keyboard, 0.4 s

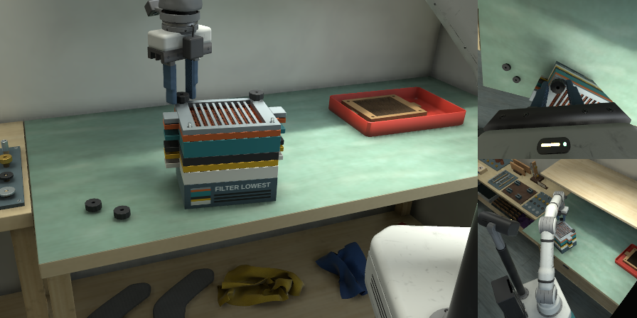R -98 328 921, 0 100 -1, 70 1 71, 36. Camera 1302, 1 45 90, 100 -3 0

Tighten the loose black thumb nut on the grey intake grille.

> x18
